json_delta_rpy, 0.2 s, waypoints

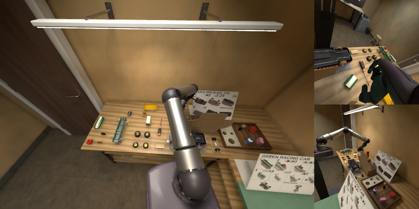R 551 -127 208, 0 0 -100, -41 91 0, 22, tips 17 21 106, 17 73 108, 6 43 74, -10 40 66, -21 39 59. Base. Camera 22 142 926, 67 -10 -73, -15 -99 0

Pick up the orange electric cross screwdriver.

{"arm": {"position": {"x": 52.9, "y": -22.9, "z": 25.6}, "rotation": {"roll": 0.0, "pitch": -0.2, "yaw": -28.4}, "thumb": {"thumb_x": -0.1, "thumb_y": -0.1, "thumb_z": 0.0}, "index": {"index_x": 0.6, "index_y": 0.4, "index_z": -0.6}, "middle": {"middle_x": 0.0, "middle_y": 0.1, "middle_z": -0.2}, "ring": {"ring_x": 0.0, "ring_y": -0.1, "ring_z": -0.5}, "little": {"little_x": 0.2, "little_y": -0.1, "little_z": -0.4}}, "base": {"forward": -0.5, "left": 0.2, "turn_left": 0.0}}
